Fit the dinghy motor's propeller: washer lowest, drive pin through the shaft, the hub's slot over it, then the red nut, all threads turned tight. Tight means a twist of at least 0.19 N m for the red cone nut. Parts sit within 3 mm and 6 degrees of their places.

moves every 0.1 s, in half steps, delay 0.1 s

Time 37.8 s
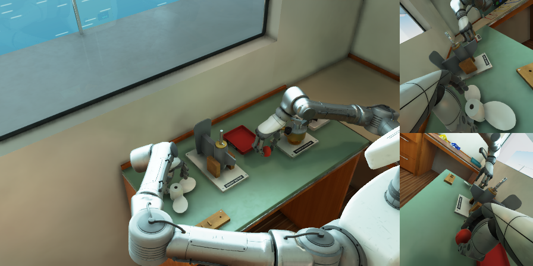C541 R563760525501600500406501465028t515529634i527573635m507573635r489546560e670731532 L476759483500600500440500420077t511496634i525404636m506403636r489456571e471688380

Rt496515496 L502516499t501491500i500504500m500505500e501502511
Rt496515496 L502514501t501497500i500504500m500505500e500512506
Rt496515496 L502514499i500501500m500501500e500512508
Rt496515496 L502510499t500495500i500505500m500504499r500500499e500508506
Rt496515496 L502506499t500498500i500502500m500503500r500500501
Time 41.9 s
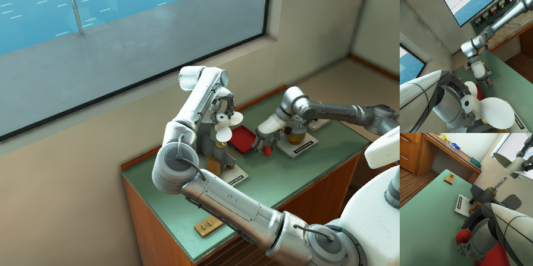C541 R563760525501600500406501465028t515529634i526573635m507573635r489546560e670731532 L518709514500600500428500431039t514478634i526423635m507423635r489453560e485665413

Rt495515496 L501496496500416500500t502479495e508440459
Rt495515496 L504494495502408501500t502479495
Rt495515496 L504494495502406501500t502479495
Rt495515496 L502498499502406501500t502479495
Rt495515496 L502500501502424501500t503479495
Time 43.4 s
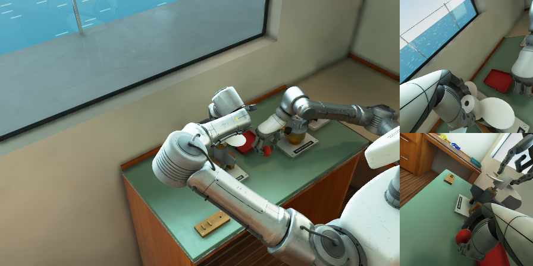C541 R563760525501600500406501465028t515529634i526573635m507573635r489546560e670731532 L518723514500600500523500403039t514478634i526423635m507423635r489453560e489652408

Rt495515496 L501520496e499510510
Rt495515496 L503514497
Rt495515496 L502506499
Rt495515496 L501504498
Rt495515496
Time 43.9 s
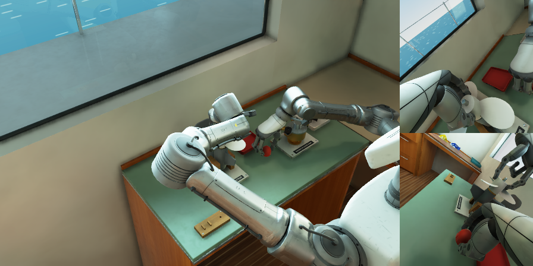C541 R563760525501600500406501465028t515529634i526573635m507573635r489546560e670731532 L518728514500600500523500403039t514478634i526423636m507423635r489453560e488655409

Rt495515496
Rt495515496
Rt495515496
Rt495515496 L501498496t502489498i499506499m500506498
Rt495515496 Lt500499500i500501500m500501500
Rt495515496 Lt500501500i500499500m500499500
Rt495515496
Rt495515496 Lt500501500i500499500m500499500
Rt495515496 Li500499500m500499500
Rt495515496 Lt499504500i500496500m500496500
Rt495515496
Rt495515496 Lt500502500i500496500r500501502
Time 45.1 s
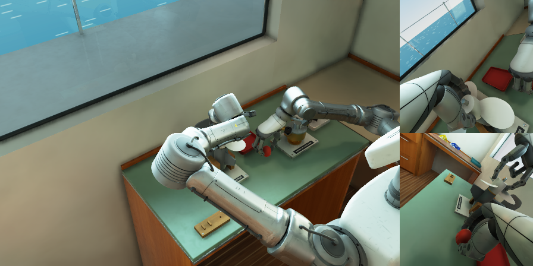C541 R563760525501600500406501465028t515529634i526573635m507573635r489546560e670731532 L518728513500600500523500403047t513481634i526419636m507418636r489453560e488655409

Rt495515496 Lr500502506
R501492498500496500500t495515496 L501496498t500501500i499498500m500498500r500503507
R501480498500492500500t495515496m500492498 L501490498t499503500i499496500m500496500r500502507
R499460498500486500500t495515496 L498478493t500502500i500498500m500498500r500501505
R495438496500476500500t495515496 L492466485t499503500i500496500m500496500
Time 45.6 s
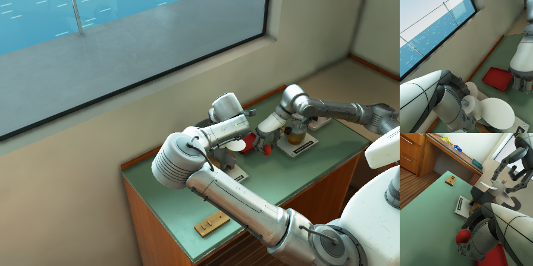C541 R563757525501600500408501462028t515529634i526573635m507573635r489546560e670730532 L518727514500600500523500403054t513484634i525414636m507414636r489456568e488655409

R489422495500468500500t495515496 L479460471r500500502
R484416491500464500500t495515496i499493498m500492497 L460460451
R476414491500462500500t495515496 L444460436t500501500e484486427
R468416488500462500500t495515496 L437464425e485488416
R460418486500464500500t495516496 L434470420500498500500e484496412
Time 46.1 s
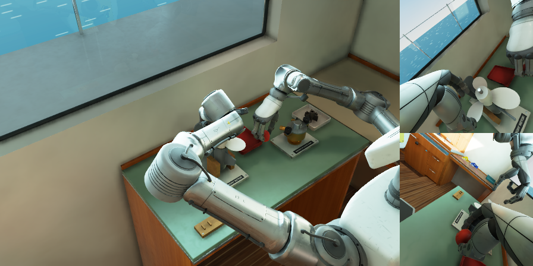C541 R559737524500600500424500435028t515529634i526573635m507573635r489546560e659718536 L508717502500600500523501403059t512486634i526411636m507411636r489456571e485651396

R453426484501464498500t495516496 L434472418
R444434484501464498500t495516496 L433474418498498499500
R437444481500464500500t495516496 L432476420498498499500
R430452482500464500500t495516496 L432476420
R427462480502464501500t495516496 L434476420498498499500e503510420
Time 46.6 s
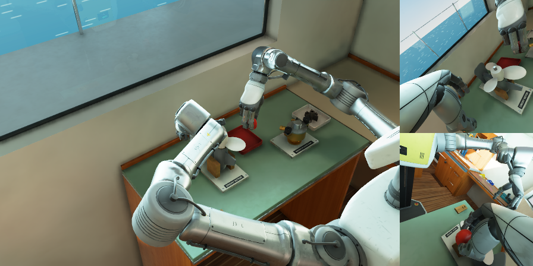C541 R544719520500600500451500413028t515529634i526573635m507573635r489546560e634705534 L489710481500600501524501403059t512487634i526411636m507411636r489456571e482652370

R423472477502464501500t495516495 L436476421e507510427
R421484477502464501500t495516495e389442438 L436474421499498502500e508514429
R427494480502470501500t495516495e401440433 L436476421
R440500484501478502500t494516496i499494499e417456436 L437476423498498499500
R460506488501486502500t495516496e438474448 L443478431498498499500
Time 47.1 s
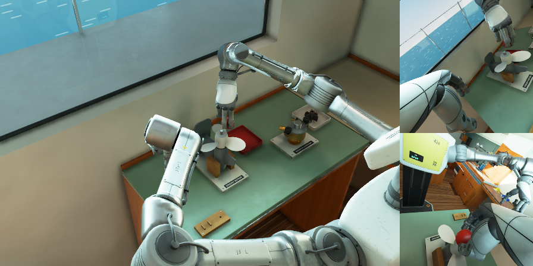C541 R523714515501600500480500402028t515529634i526573635m507573635r489546560e605690520 L471704459500600501526501403059t512487634i526411636m507411636r489456571e483656347

R479508494t495516496 L456482443
R494504498502500501500t494516495 L470486460
Rt494516496 L485492479
Rt494516496 L495496490
Rt494515496
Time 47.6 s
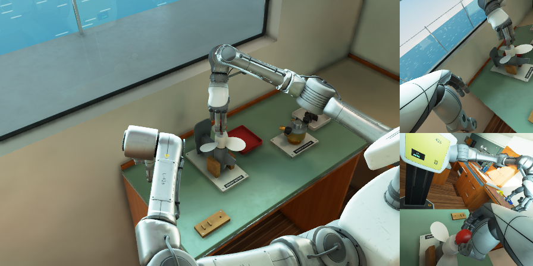C541 R518716514500600500484500401028t515529634i526573635m507573635r489546560e597687513 L461701448500600500526500403059t512487634i526411636m507411636r489456571e485660337

Rt494516495 L502498499
Rt494516495
Rt494516495
Rt494515496
Rt495515496
R506498500t495515496
R508498500t495515496 L504496499
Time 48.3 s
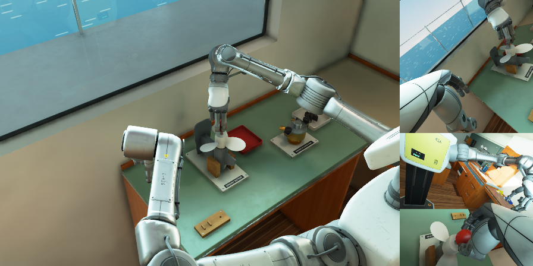C541 R518716514500600500484500401028t515529634i526573635m507573635r489546560e597687513 L460701448500600500526500404059t512487634i526411636m507411636r489456571e485660337

Rt495515496
Rt495515496
Rt495515496 L504498499
Rt495516496i499493498 L504498499500498500500
R505500497t495519495i499491498m500490497
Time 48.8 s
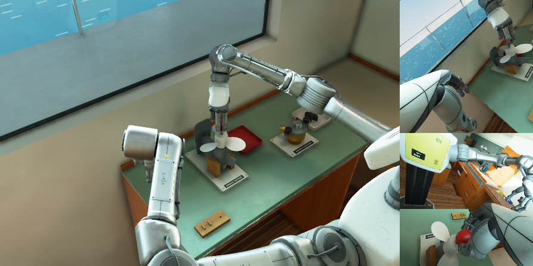C541 R518716514500600500484500401028t515529634i526573635m507573635r489546560e598687514 L461701448500600500526500404059t512487634i526411636m507411636r489456571e485660337

R505504497t495520494m500490496
R504510499t495520494
R502514499t495520494
R503516497t495520494
R505514497t495520494
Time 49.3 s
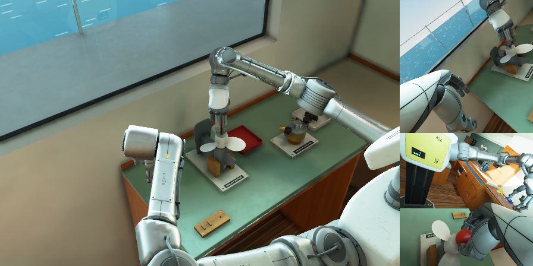C541 R518718514500600500484500401028t515529634i526573635m507573635r489546560e598689514 L461701448500600500527500404059t512487634i526411636m507411636r489456571e485660337

R504510499t495520494
R504508499t495520494
R504504499500532500500t495520494
R504500499500578500500t495520494
R506498500499606502500t496521494
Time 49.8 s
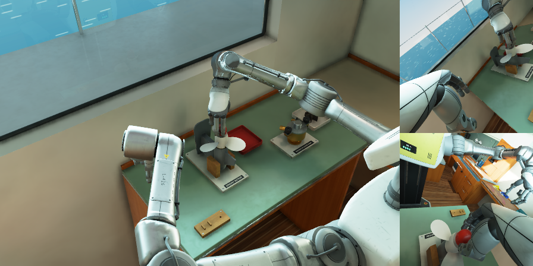C541 R518721514501600501468501405028t515529634i526572635m507572635r489546560e601692517 L460701447500600500527500404059t512487634i526411636m507411636r489456571e486660337

R506498500499612502500t496521494e598520558
R506500500499614502500t496521494
R505500497499612502500t496520494
R505500497499612502500t496520494
R505500497499612502500t496520494
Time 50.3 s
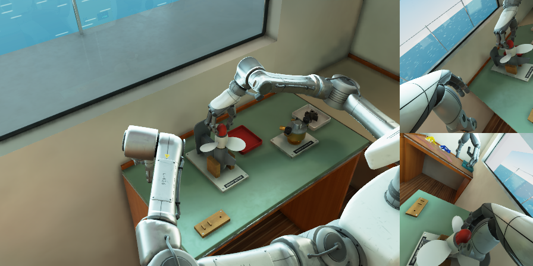C541 R518721514502600500402502479027t515529634i526573635m507573635r489546560e624696531 L461701447500600500527500404059t512487634i526411636m507411636r489456571e485660337

R505500497501614502500t496520494
R505500497502614501500t496520494
R503500497500614500500t496519494
R503500497500614500500t496519494
R503500497502612499500t496519494e417448449
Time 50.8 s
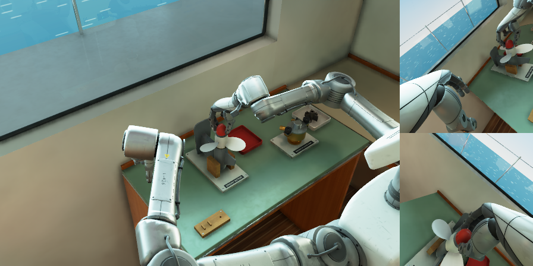C541 R518721514500600498433501574027t515529634i527573635m507573635r489546560e619692528 L461701448500600500527500404059t512487634i526411636m507411636r489456571e485660337

R503500497503612497500t496519494e422404438
R503500497501614496500t496519495e424388424
R502500499501614498500t496519495e423394408
R504500499502612499500t496519495e420412395
R504500499502612499500t496518495m499491497e417436384
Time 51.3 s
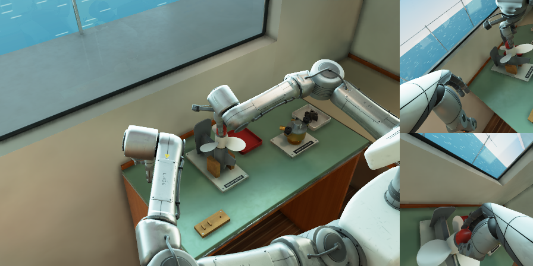C541 R518721513500600499530501595027t515529634i527573635m507573634r489546560e600670511 L461701448500600500527500404059t512487634i526411636m507411636r489456571e485660337

R504498499501590498500t498508498i499496499m500496499e432466399
R504498499500558500500t500501500i500501500m500501500e452488430
R505498497500528500500t500499500
R505498497500506500500i500501500m500501500e486496477 L506496502
R506500500500468500500t500499500i500501500e515472500
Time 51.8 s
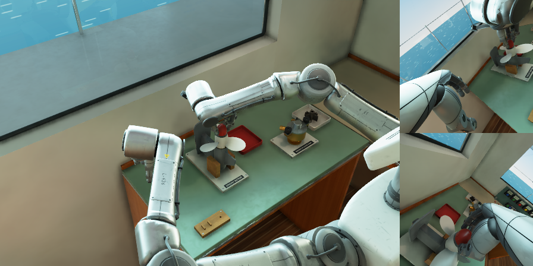C541 R518721513500600499577501564031t515528634i527574635m507574635r489546560e587660491 L461701448500600500527500404059t512487634i526411636m507411636r489456571e485660337

R504498499502424501500t500499500i500502500m500502500
R506496500502398501500t499494500i500505500m500506500r500499502
R506496500499392502500t499494499i499505500m500507500r500499505
R504498499498390501500t499496500m500504500r500499506
R502498499498390501500r500499506
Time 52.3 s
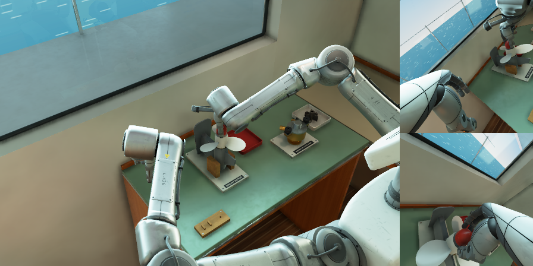C541 R518721513501600500511500599042t514522634i526580635m507581635r489545563e600650500 L461701448500600500527500404059t512487634i526411636m507411636r489456571e485660337

R502496499499390502500r500499505e586508569
R504496499499390502500r500499505
R506498502498390501500e582530562
R503498503498390501500
R503496503497396503500
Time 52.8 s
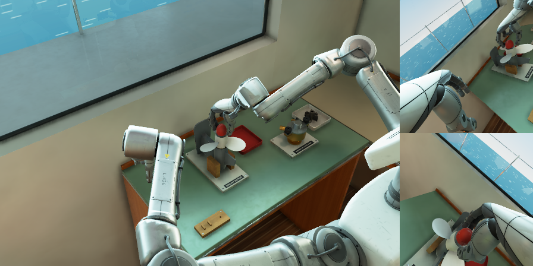C541 R519722513502600500421502561043t514521634i526580635m507581635r489544571e623653518 L461701448500600500527500404059t512487634i526411636m507411636r489456571e485660337

R503496503497402503500
R501496502499404504500
R500496500499404502500e493588531
R499496502498404501500e469620528
R503498505496400499500
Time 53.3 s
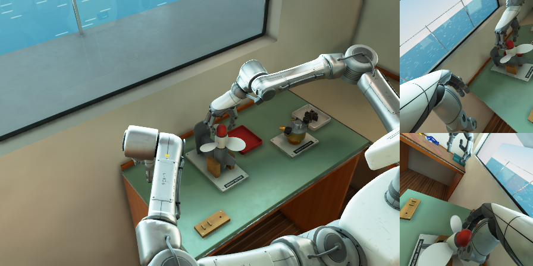C541 R518721513501600502403501474043t514521634i526580635m507581635r489544571e630667527 L461701448500600500527500404059t512487634i526411636m507411636r489456571e485660337

R503498503498394499500
R502498499498390499500
R503498497498398499500t500502500i500498500m499499501
R504498495498426499500t501506500i500495500m499495500
R505498497498458499500t501509500i500492500m500492500
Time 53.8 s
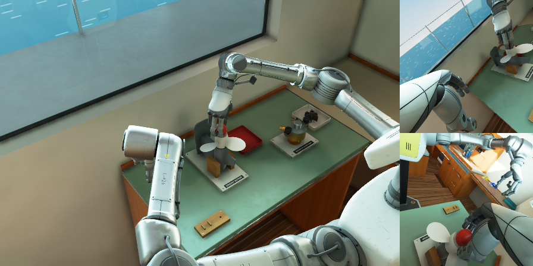C541 R518721514499600501463501407042t514522634i526579635m507580635r489544571e610684522 L460701448500600500527500404059t512487634i526411636m507411636r489456571e485660337

R506498500499482498500t502510500i500490500m500490500
Rt500499500i500495500m500496500
Rt500501500i499500500m500500499
Rt501510497i499497499m500497498r500500499
R504500499500510500500t502520495i499493498m500493498r500500497
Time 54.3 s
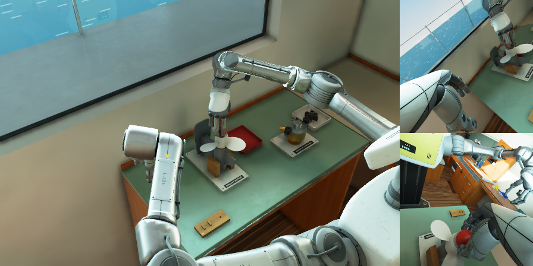C541 R518721514500600500475500403031t514526635i526573636m507574635r489544571e603684518 L461701448500600500527500404059t512487634i526411636m507411636r489456571e485660337

R504498499502550501500t502523493i499490497m500490497e548498535
R504498499502590501500t502522494r500500497
R506498500499608502500t502522494i498489497r500500497e606474552
R506498500499608502500t502521494m499490497r500500497
R505498497499604502500t502521494r500500497
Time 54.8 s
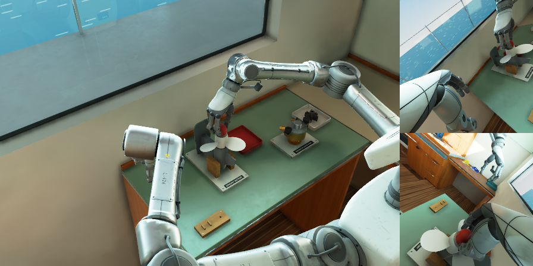C541 R518721514501600501421502438027t515530634i526573635m507573635r489544567e620681527 L461701448500600500527500404059t512487634i526411636m507411636r489456571e485660337

R505498497499602502500t502521494r500501497
R505498497499600502500t501521494r500501497
R505498497501600502500t501521494r500501497
R503500497501602502500t501520494r500501497
R503500497502608501500t501520494
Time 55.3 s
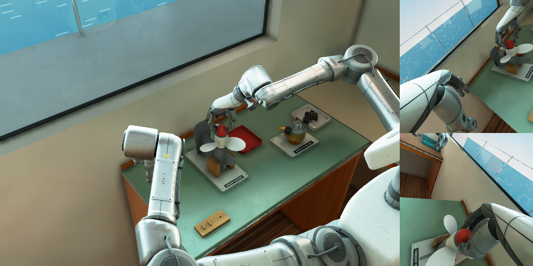C541 R518721514501600499404501527027t515530634i526573635m506573635r489545562e631667527 L461701448500600500527500404059t512487634i526411636m507411636r489456571e485660337

R502498499502610501500t501520494r500501499e431470459
R502498499502610499500t501520494i498488497
R502498499502610499500t501520494e410474438
R504498499502612499500t501520494
R504498499502612499500t501520494
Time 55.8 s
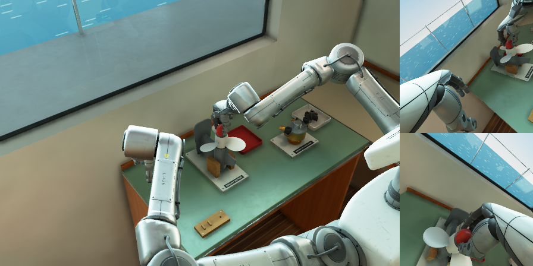C541 R518721513499600499472501596027t515530634i526573635m506573635r489546560e614659517 L461701448500600500527500404059t512487634i526411636m507411636r489456571e485660337

R504500499501610496500t501520494e403496417
R504500499501610496500t501520494e405474391
R504498499501610498500t501519495i498490497m500491497e407486385
R505498497502586499500t500509498i499496499m500496499e428510412
R505498497501552498500t500501500i500501500m500501500e452518442
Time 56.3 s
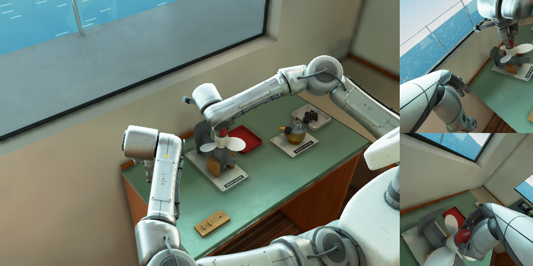C541 R518721514499600499566501575027t515529634i526572635m506572635r489546560e591655494 L461701448500600500527500404059t512487634i526411636m507411636r489456571e485660337

R505498497500522500500t500499500
R505498497500502500500i500501500m500501500
R506498500500466500500t500499500
R504498499502424501500t500499500i500502500m500502500e545456530
R506498500502398501500t499494500i500505500m500506500r500499502
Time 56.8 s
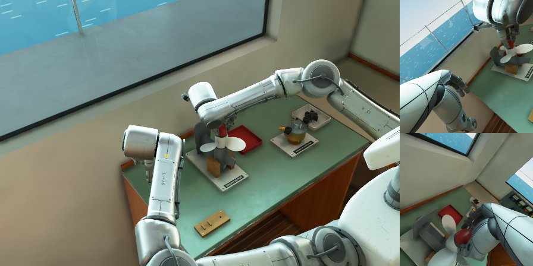C541 R518722514500600499565501576032t515526634i526575636m506574635r489546560e588654488 L461701448500600500527500404059t512487634i526411636m507411636r489456571e485660337

R506498500500390500500t499493500i499506500m500508500r500499505e578470567
R504496499498390501500t499495500i499504500m501505500r500497507
R504498501498390501500t500499500m501501500r500498507
R502498499499390502500r500499505e587508573
R504498499499390502500r500500504
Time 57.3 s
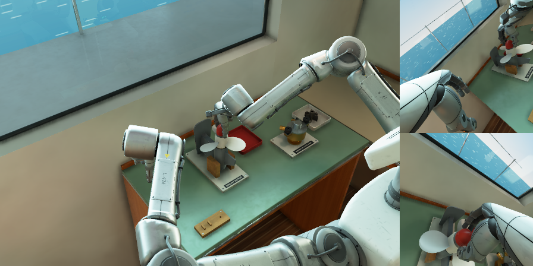C541 R518722514501600500471501596044t514521634i525580636m507581635r489543568e609646505 L461701448500600500527500404059t512487634i526411636m507411636r489456571e485660337

R504498499498390501500e580530567
R504498501498390501500
R503496503497396503500
R503496503497402503500
R501496502499406504500
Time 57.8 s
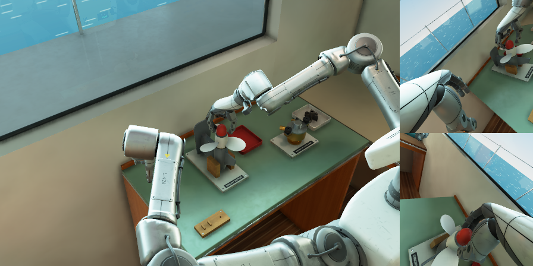C541 R519722513502600500404502528043t514521634i525580636m507580635r489543571e628653520 L461701448500600500527500404059t512487634i526411636m507411636r489456571e485660337

R500496500499408504500e498586537
R500496500498408501500e477624537
R503500503498404499500
R503500503498396499500
R502498501498390499500
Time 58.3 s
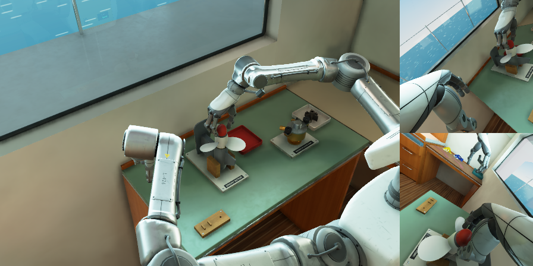C541 R518721514501600501417501444043t514521634i525580636m507580635r489543571e627675528 L461701448500600500527500404059t512487634i526411636m507411636r489456571e485660337

R501498496498392499500t500502500i500498500m500499500
R503500497498418499500t501505500i500495500m500495500
R503498497498452499500t501509500i500491500m500492500
R506498500499478498500t502510500i500490500m500489500
Rt500500499i500494500m500495500
